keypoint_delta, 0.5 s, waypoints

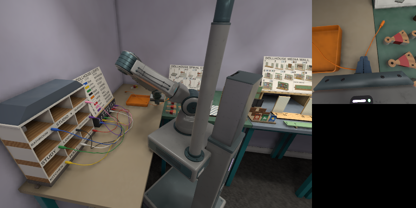R 26 590 1074, 8 81 58, 99 0 -12, 0. Base. Camera 1426, 1 49 87, 100 -2 0

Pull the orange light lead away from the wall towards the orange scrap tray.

R497512491478501502522501497 B500500500
